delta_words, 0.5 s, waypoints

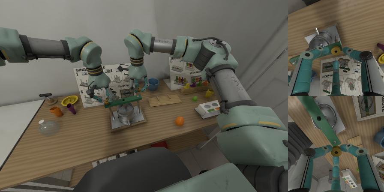R -30 345 424, 1 100 0, 68 0 74, 24, tips 0 -20 146, 18 10 145, -18 10 146. L -202 358 364, 0 100 0, -88 0 -48, 43, tips 0 29 147, 26 -15 147, -25 -15 147. Base. Head -16 43. Camera 594, 0 69 73, 100 0 0

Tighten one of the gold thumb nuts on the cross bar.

R left 4 down 5 near 3 ccw 1 close 15t500504498i493497497m507497497 L right 1 away 1 tipaway 0i500500500m500500500 B500500500 E500500
